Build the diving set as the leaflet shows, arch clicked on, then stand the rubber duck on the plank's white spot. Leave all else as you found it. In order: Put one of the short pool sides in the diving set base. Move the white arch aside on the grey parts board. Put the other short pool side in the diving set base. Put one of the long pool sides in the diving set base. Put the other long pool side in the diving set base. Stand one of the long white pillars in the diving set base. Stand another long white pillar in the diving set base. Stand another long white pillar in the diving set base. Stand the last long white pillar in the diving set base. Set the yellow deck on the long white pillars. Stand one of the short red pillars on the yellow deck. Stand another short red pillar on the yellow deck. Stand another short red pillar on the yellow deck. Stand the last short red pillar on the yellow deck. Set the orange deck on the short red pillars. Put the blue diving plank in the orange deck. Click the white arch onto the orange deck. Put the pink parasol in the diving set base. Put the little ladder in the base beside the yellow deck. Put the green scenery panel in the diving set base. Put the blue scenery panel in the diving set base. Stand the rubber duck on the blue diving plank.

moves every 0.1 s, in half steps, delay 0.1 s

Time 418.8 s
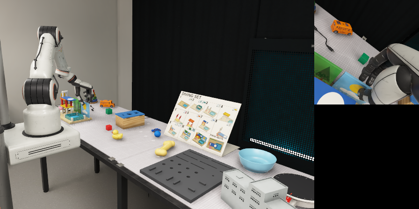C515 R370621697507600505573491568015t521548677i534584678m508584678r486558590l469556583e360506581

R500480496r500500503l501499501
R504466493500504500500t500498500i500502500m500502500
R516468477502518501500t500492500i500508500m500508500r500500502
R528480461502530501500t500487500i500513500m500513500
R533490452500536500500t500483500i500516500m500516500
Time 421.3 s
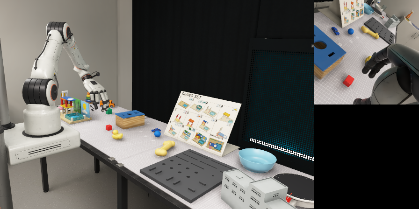C515 R410617644507600498572493430068t522522677i534611678m509611678r486558594l470555585e374501577

R535498453500536500500
R535500453499538502500
R535500453501538503500
R535500453502536501500
R534498450500536500500
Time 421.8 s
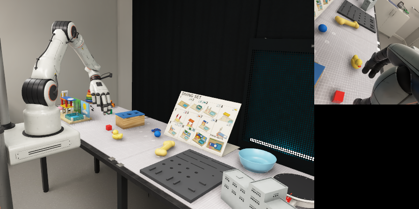C515 R419617632505600498542496410068t522522677i534611678m509611678r486558594l470555585e382500575

R536500451499536502500
R536500454501536503500
R536498451502538501500
R534498450502536501500
R535500453501536503500
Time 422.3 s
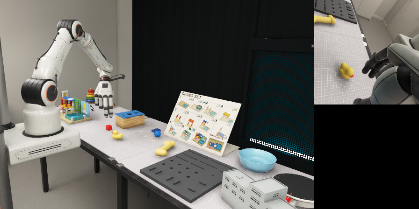C515 R429617619503600498508498400068t522522677i534611678m509611678r486558594l470555585e390498572

R535500453501538503500
R536500451502538501500
R535502453502534501500
R534514455502532501500
R528526461502530501500
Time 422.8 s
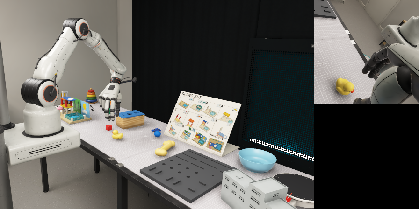C515 R438618607501600499474499404068t522522677i534611678m509611678r486558594l470555585e399497566

R519540472501520503500
R509550485502510501500
R502548492500504500500
R500534496
R501518498
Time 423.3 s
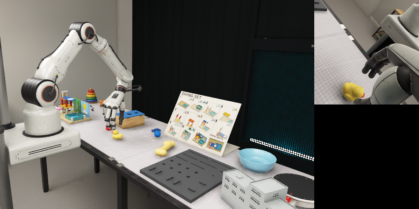C515 R441630602500600499461499408068t522522677i534611678m509611678r486557594l470555585e406501567

hold
hold
hold
hold
R499514497
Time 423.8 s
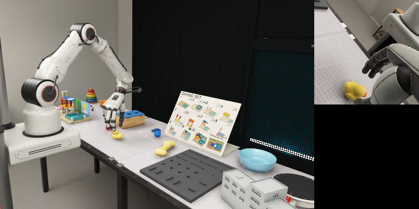C515 R442632602500600499461500408068t522522677i534611678m509611678r486557594l470555585e407502568

R502528497
R505536496
R504534498
R499534497
R499532497
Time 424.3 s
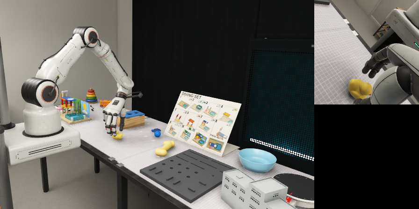C515 R442640602500600499461499408068t522522677i534611678m509611678r486557594l470555585e409505571

R499530497
R501524498
R501514498
hold
hold
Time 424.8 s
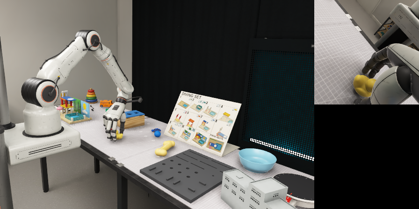C515 R442646602500600499461499408068t522522677i534611678m509611678r486557594l470555585e411509574

Rt500506499i500497500m500497499
Rt500512499i500492500m500491499
Rt500513500i500488500m500488500
Rt500499500i500493500m500494500
Rt500502500i500499500m501500500r500500499l500501499
Rt500506499i499498500m500499500r500500496l501500496
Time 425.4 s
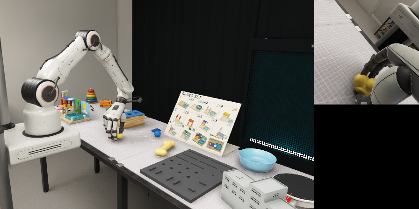C515 R442646602500600500461500408049t522531677i534601678m509601678r486557594l470555585e411509574

R499498497m500498500r500500496l501501496
R499488497r500500496l501501496
R499478497t500504499i500497499m500497499r500500496l501501496
R500470500t500504499r500501496
R501468498r500501496l500501497
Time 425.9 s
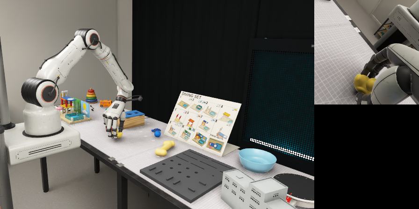C515 R442643602500600500461500408041t522537676i533599678m509600677r486557587l470557579e410508573

R499470497t500503500r500501496l500501497
R499476497
R498486499r499501497l500501498
Rt500503499i500498500m500498500r499502498
hold
